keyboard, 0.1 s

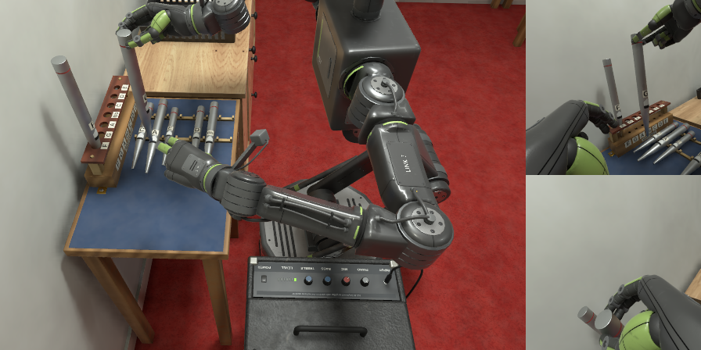R -272 511 758, -79 32 -53, -54 3 84, 22, tips 14 29 124, 24 66 125, 6 66 125, -10 43 56, -22 42 51. L -147 667 570, -21 76 61, 85 45 -27, 69, tips 15 -5 124, 24 -88 126, 6 -89 125, -10 -40 66, -21 -39 60. Base. Camera 1717, 1 79 62, 100 -1 0

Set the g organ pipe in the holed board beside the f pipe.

R> a22 r5 w5 q1 x15
